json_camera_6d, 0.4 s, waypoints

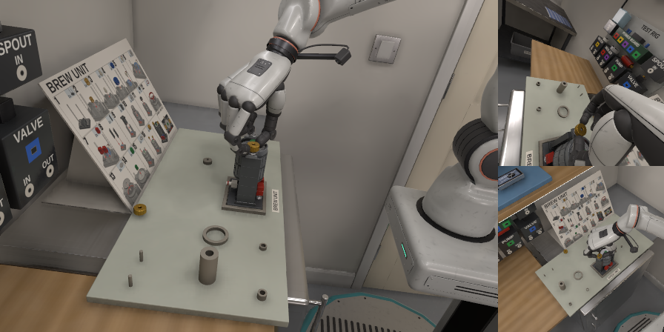R 3 -31 711, -12 85 51, -67 30 -68, 14, tips 24 41 154, 26 89 156, 9 63 99, -14 59 88, -31 57 79. Base. Camera 1342, 12 -85 -51
{"arm": {"position": [0.003, -0.031, 0.711], "rotation": [0.731, 0.424, -0.535, -0.671, 0.303, -0.676], "gripper": 0.014, "thumb": [0.024, 0.041, 0.154], "index": [0.026, 0.089, 0.156], "middle": [0.009, 0.063, 0.099], "ring": [-0.014, 0.059, 0.088], "little": [-0.031, 0.057, 0.079]}, "base": [0.000, 0.000, 0.000]}

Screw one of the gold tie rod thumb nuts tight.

{"arm": {"position": [0.003, -0.032, 0.711], "rotation": [0.730, 0.425, -0.535, -0.672, 0.304, -0.676], "gripper": 0.006, "thumb": [0.008, 0.047, 0.154], "index": [0.041, 0.083, 0.156], "middle": [0.009, 0.063, 0.099], "ring": [-0.014, 0.059, 0.087], "little": [-0.030, 0.057, 0.079]}, "base": [0.000, 0.000, 0.000]}
